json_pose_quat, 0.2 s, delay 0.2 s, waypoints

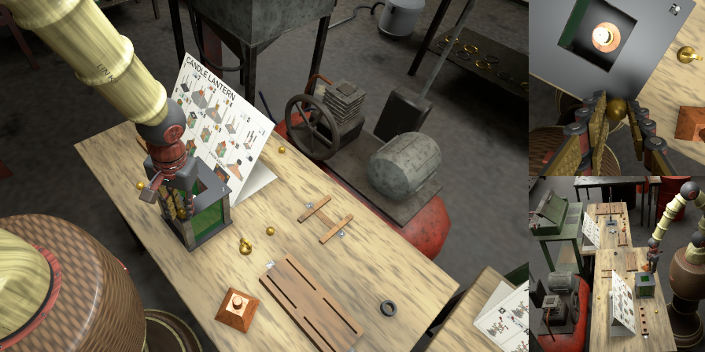R 363 -55 202, -2 1 -100, 36 -93 -2, 23. Camera 139 -424 863, 51 34 -79, 61 -79 6
{"arm": {"position": [0.363, -0.055, 0.202], "rotation": [0.007, -0.983, -0.184, 0.007], "gripper": 0.023}}

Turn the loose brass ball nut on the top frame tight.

{"arm": {"position": [0.365, -0.054, 0.202], "rotation": [0.005, -0.961, 0.275, 0.004], "gripper": 0.019}}
